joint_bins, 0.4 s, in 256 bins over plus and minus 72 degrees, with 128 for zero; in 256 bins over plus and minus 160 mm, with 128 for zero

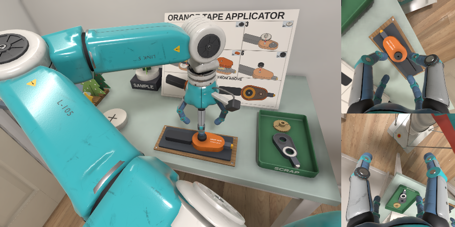R joints 108 21 -69 107 106 -90 19, 286 43 152, 0 0 -100, 0 100 0, 126, tips 0 -73 123, 72 0 123, 0 72 123, -72 0 123. L joints 32 107 -23 129 -74 84 -113, 320 416 108, 0 0 -100, -89 -45 0, 62, tips 0 38 123, 37 0 123, 0 -37 123, -37 0 123. Torso joints 353. Camera 17 249 465, 55 49 -68, 57 -81 -12

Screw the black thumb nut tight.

128 128 128 128 128 128 128 255 128 128 128 128 128 128 128 128 128 128 128 128 143 127 138 120 142 150 146 126 128 128 128 128 128 128 128 128 128 128 128 128 128
